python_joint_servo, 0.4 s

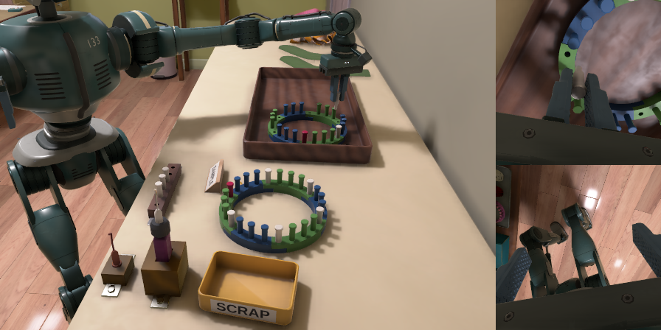R joints 120 66 -81 127 -57 110 -96, 294 -252 227, 0 0 -100, -28 -96 0, 110. L joints 92 68 -77 53 82 -103 -40, 461 606 111, -1 -1 -100, -40 -91 1, 14. Torso joints 330. Base. Camera 1136 -317 554, -65 56 -52, 65 76 0
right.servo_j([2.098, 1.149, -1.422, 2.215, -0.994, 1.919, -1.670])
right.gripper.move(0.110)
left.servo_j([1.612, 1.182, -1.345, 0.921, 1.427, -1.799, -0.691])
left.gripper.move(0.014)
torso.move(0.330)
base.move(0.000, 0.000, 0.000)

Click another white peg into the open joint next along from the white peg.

left.servo_j([1.529, 1.174, -1.342, 0.865, 1.432, -1.705, -0.730])
left.gripper.move(0.000)
